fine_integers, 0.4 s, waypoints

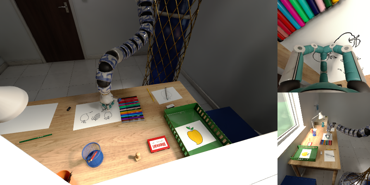R 811 -61 -1, 0 0 -100, 97 -26 0, 0, tips 0 -7 132, 6 3 132, -5 3 132. Camera 1209 386 686, -65 -35 -68, -50 86 4
81081,-6078,-76,-24875,-19117,16,0,0,-724,13184,580,270,13248,-524,303,13230

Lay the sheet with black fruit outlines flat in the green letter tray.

84510,-7315,-350,-23513,-20819,21,0,0,-20,12884,-373,-180,12647,265,-158,12723
